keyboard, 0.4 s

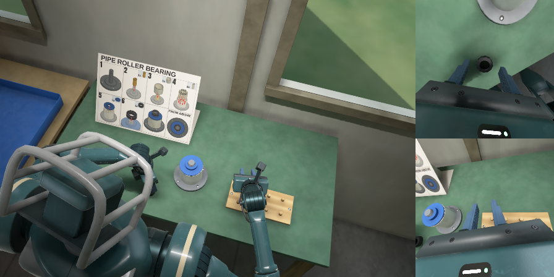R 217 1097 594, 5 60 79, 100 1 -7, 28. L -132 1193 594, 10 99 5, 45 0 -89, 66. Base. Camera 1262, 6 83 55, 100 -7 0

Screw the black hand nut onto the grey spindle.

L> a11 f12 s5 k2 q2 j4
